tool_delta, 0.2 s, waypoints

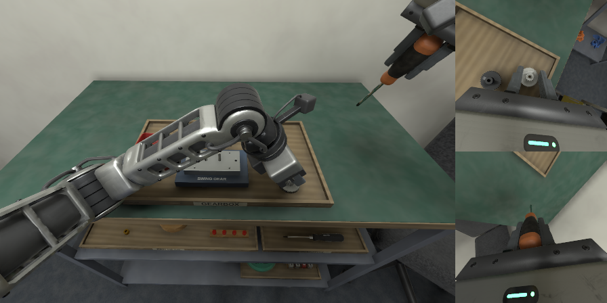R 299 137 335, 9 87 49, -69 -30 66, 29. L 137 322 248, 58 80 14, 24 0 -97, 32. Base. Head 3 46. Camera 376, 0 72 69, 100 0 0

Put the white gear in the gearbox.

R500500500500500500490 L492500511 B500500500
